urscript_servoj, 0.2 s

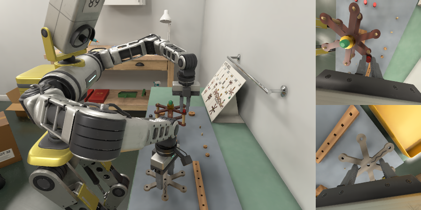R joints 104 45 -125 114 -91 63 -83, 390 -194 844, 0 0 -100, -51 -86 0, 62. L joints 105 24 -102 89 104 -85 -27, 470 80 975, 0 0 -100, 100 0 0, 14. Torso joints 386. Base. Camera 383 -717 1386, -3 90 -44, 100 3 0
servoj([1.8184, 0.7833, -2.1837, 1.9914, -1.5840, 1.1055, -1.4521]) # right
rq_move(111) # right
servoj([1.8297, 0.4184, -1.7826, 1.5469, 1.8135, -1.4774, -0.4769]) # left
rq_move(223) # left
set_torso([0.386])
set_base([0.000, 0.000, 0.0000])

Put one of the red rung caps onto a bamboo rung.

servoj([1.8192, 0.7825, -2.1827, 1.9901, -1.5817, 1.1069, -1.4533]) # right
rq_move(121) # right
servoj([1.8329, 0.4148, -1.8153, 1.5497, 1.8181, -1.4454, -0.4793]) # left
rq_move(255) # left
set_base([0.000, 0.000, 0.0003])
